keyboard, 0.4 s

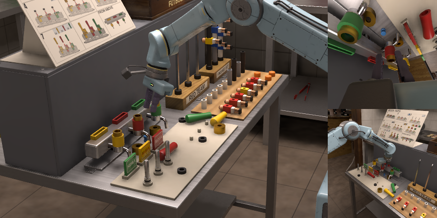R -73 623 1503, -28 95 -15, 55 3 -83, 26. Base. Camera 741, -2 39 92, 100 4 0

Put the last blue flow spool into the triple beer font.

> f46 w3 k2 e9
